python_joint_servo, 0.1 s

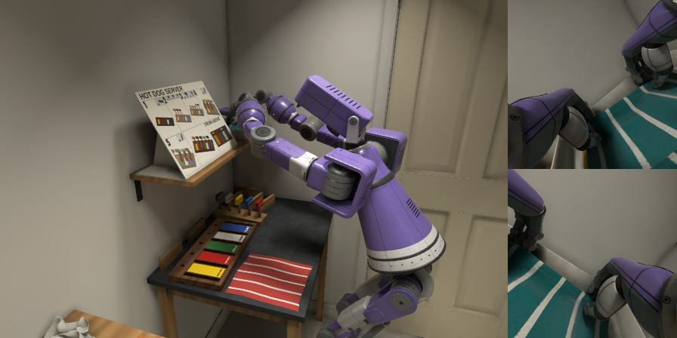R joints 121 6 -23 29 31 -61 -5, 801 -154 452, 39 7 -92, 90 18 40, 18, tips 15 30 124, 21 64 125, 4 63 125, -13 64 122. L joints 129 1 -72 45 41 -70 49, 752 -6 453, 40 3 -91, -91 -7 -41, 17, tips 15 -31 124, 21 -63 125, 4 -63 125, -12 -64 122. Torso joints 424. Base. Camera -306 1091 792, 58 -74 -34, -79 -61 -2
right.servo_j([2.120, 0.111, -0.395, 0.512, 0.538, -1.070, -0.086])
right.gripper.move(0.018)
right.move_thumb(0.015, 0.030, 0.124)
right.move_index(0.021, 0.064, 0.125)
right.move_middle(0.004, 0.063, 0.125)
right.move_ring(-0.013, 0.064, 0.122)
left.servo_j([2.254, 0.012, -1.251, 0.789, 0.711, -1.222, 0.856])
left.gripper.move(0.017)
left.move_thumb(0.015, -0.031, 0.124)
left.move_index(0.021, -0.063, 0.125)
left.move_middle(0.004, -0.063, 0.125)
left.move_ring(-0.012, -0.064, 0.122)
torso.move(0.424)
base.move(0.000, 0.000, 0.000)

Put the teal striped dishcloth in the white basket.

right.servo_j([2.141, 0.106, -0.394, 0.489, 0.540, -1.072, -0.092])
right.gripper.move(0.019)
right.move_thumb(0.015, 0.031, 0.124)
left.servo_j([2.265, 0.004, -1.245, 0.769, 0.717, -1.222, 0.843])
left.gripper.move(0.018)
left.move_thumb(0.015, -0.030, 0.125)
left.move_index(0.021, -0.063, 0.126)
